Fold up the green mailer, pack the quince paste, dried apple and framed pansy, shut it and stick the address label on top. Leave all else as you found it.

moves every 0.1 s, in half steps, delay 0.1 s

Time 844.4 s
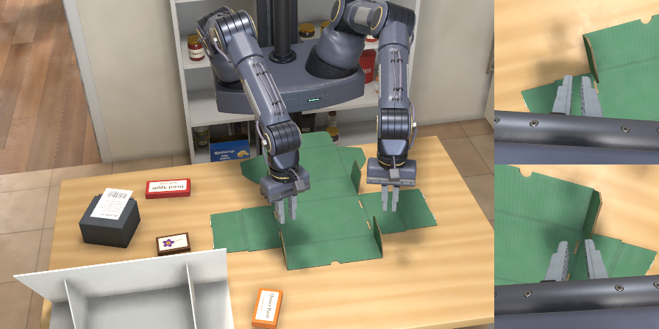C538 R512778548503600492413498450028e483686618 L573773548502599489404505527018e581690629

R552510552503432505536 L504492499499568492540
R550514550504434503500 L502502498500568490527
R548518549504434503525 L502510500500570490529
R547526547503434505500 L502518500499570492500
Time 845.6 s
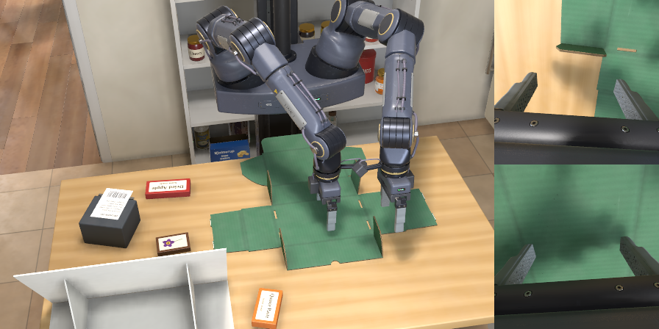C538 R537799571500600500513500401110e493692618 L575779546502599486487514598099e586695628

R498522502
R498512502
hold
hold
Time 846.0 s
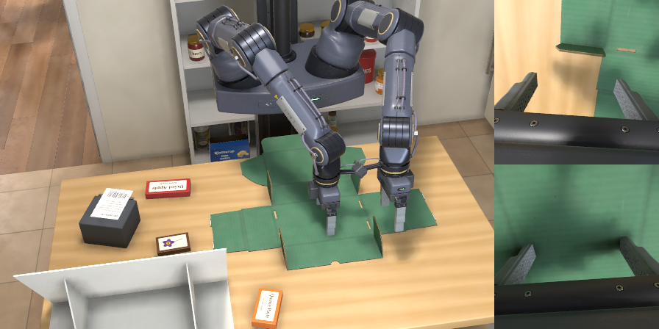C538 R537801571500600500513500401110e494695617 L574779546502599486487514598099e586695628

hold
R498516502 L482530499
R498522502 L466560496
R498528502 L462566495
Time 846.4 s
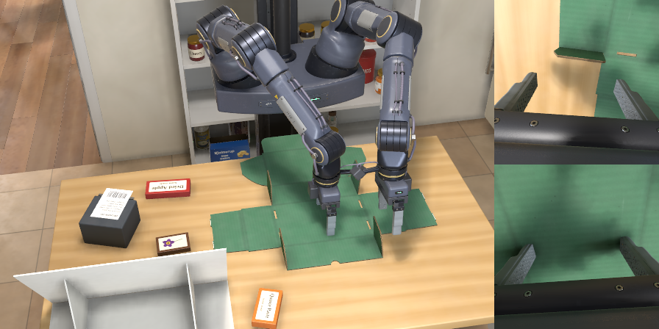C538 R537801571500600500513500401110e494695617 L572784546502599486487514598099e585697627

R498532502 L468554496
R498534502 L480534509
L490514521
L498492522
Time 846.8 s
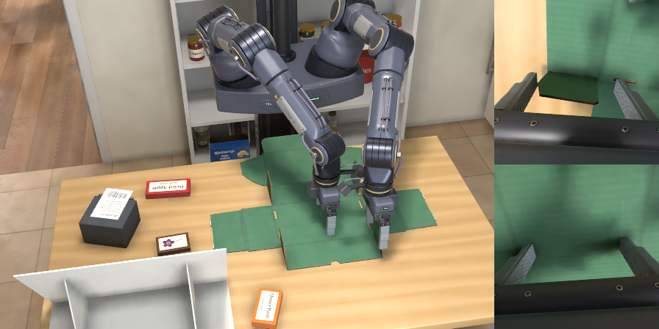C538 R537802571500600500513500401110e494696617 L566794547502599486487514598099e581704624

L498482520
L498480524
L497476528504500501500
L494474532508500501500
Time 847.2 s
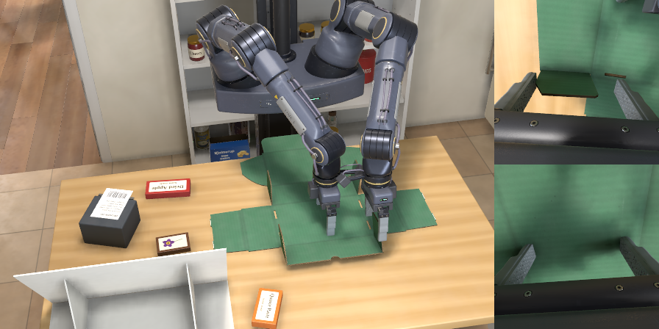C538 R537802571500600500513500401110e494696617 L566790550502599484487516598101e583697626

L493474537514502502500
L492476543518502503500
L494480546518500503500
L494486548518500501500
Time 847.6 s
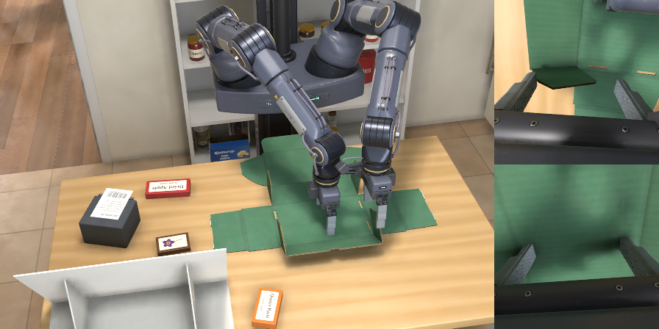C538 R537802571500600500513500401110e494696617 L565783557501600491487509599100e585691629

L493490550518500501500
L493496552
L493504552e518480515
L493510550
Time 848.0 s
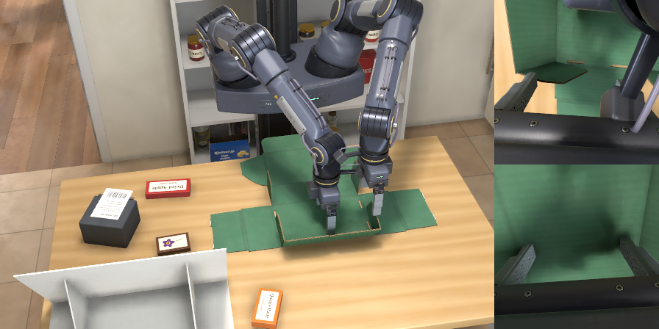C538 R537802571500600500513500401110e494696617 L564780566500600497487503599100e586686632

L494516546
L495518540
L496520534
L497518526
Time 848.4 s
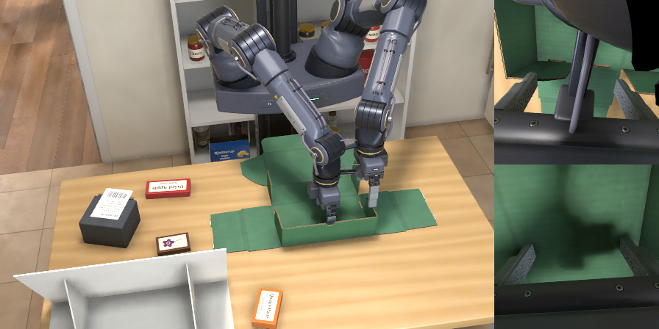C538 R537802571500600500513500401110e494696617 L563782574500600497487503599099e589681635

L499516516
L501514508
L501506504506500501490
L504480499
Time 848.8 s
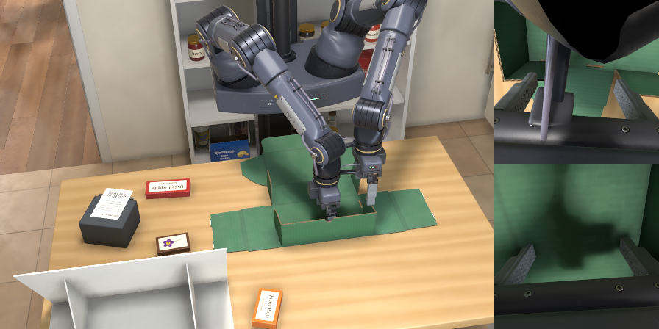C538 R537802571500600500513500401110e494696617 L562783576500600497487503599099e589680636

L506456503506500501488
L513458541
L519478587
L524500614500500500500
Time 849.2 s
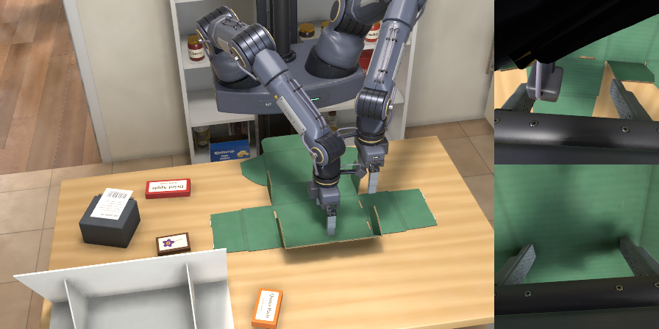C538 R537802571500600500513500401110e494696617 L564776582500600500487500599088e591675639

L517518611
L496544581
L477566549
L468568519
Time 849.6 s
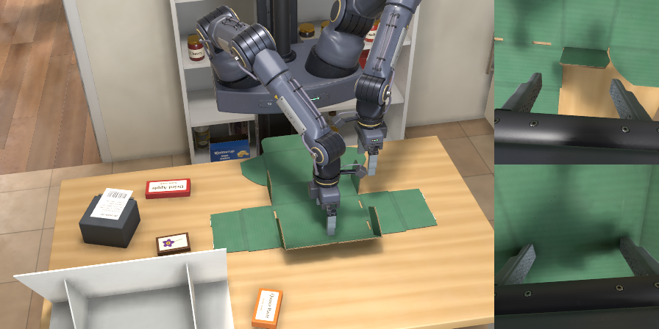C538 R537802571500600500513500401110e494696617 L566782602500600499487501599088e595666648

L471554501
L484532485
L496512477
L502494480
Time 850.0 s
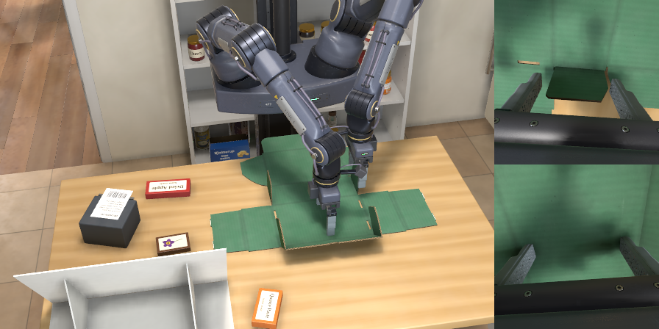C538 R537802571500600500513500401110e494696617 L561792602500600500487500599088e590672642

L503484482
L504478478
L503476474
L503476470
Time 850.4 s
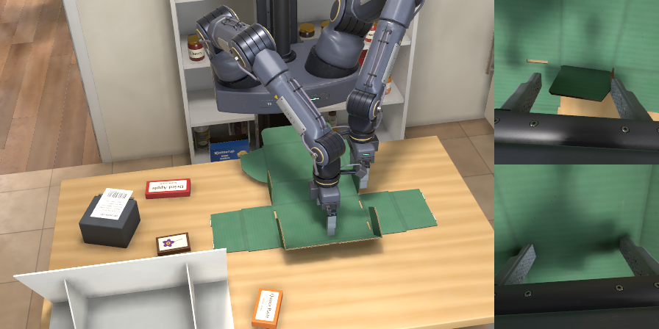C538 R537801571500600500513500401110e494696617 L561789599500600501487499599089e591672641

L504476464
L505478460
L506480456496500499488
L507484459
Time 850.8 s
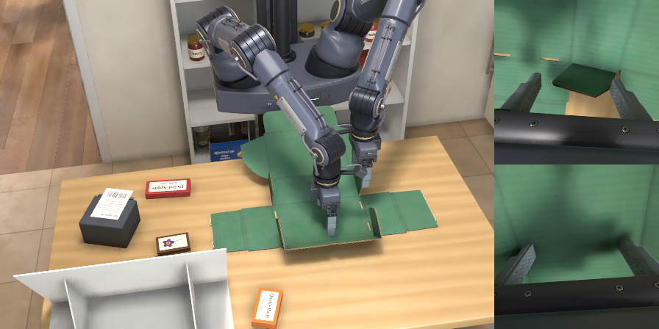C538 R537801571500600500513500401110e494697617 L562784594500600502487498599089e591672642

L507490463
L507496463
L505498458
L505504460
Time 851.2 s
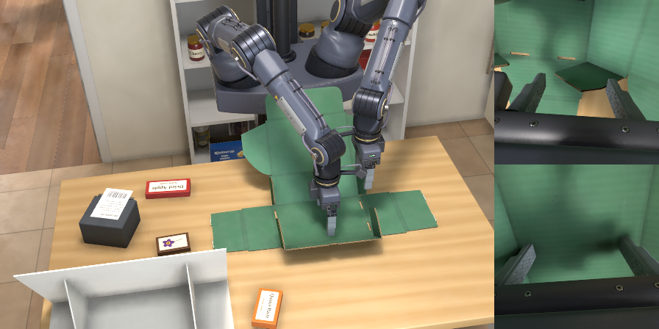C538 R537802571500600500513500401110e494697617 L563781587500600502487498599078e591674641

L506508467
hold
L504510491
hold
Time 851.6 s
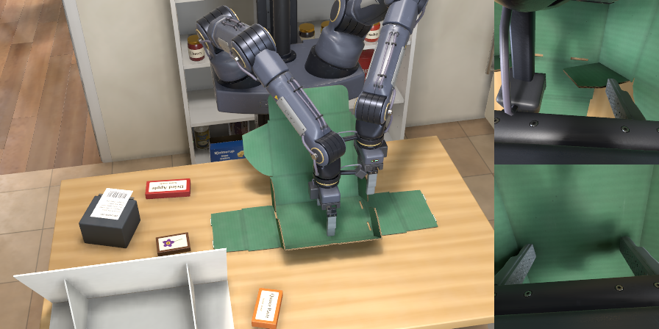C538 R537802571500600500513500401110e494696617 L564780582500600502487498599077e591677638

hold
R490508498500498500483
R485480491500498500460
R476440484498500502460
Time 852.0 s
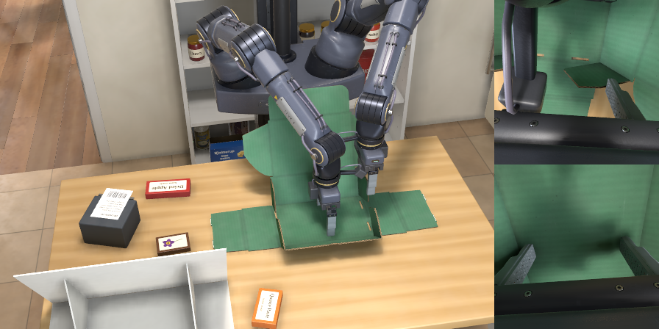C538 R536801570500600501513501401107e494696617 L564780581500600502487498599077e591677638

R477406480498500500460
R476398477500500500460 L499508504
R469404468500500500460
R455430447494500499465
